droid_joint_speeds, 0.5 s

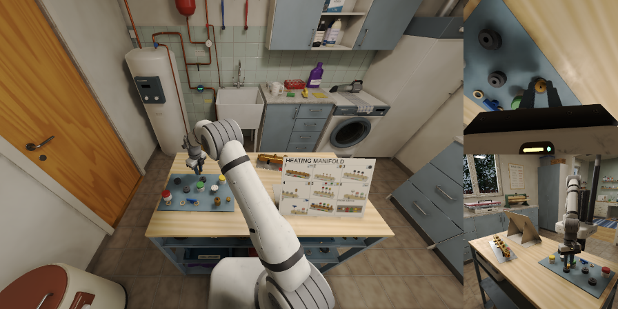R joints -32 52 77 0 51 -24, 612 343 76, 1 0 -100, 82 -57 0, 21. Torso joints 575. Base. Head 0 42. Camera 7 150 753, 74 0 -67, 0 -100 0

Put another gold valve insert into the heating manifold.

[0.37, -0.19, 0.31, 0.02, -0.13, 0.03, 1.00, 0.000, 0.000, 0.000, 0.000, 0.00, 0.00]
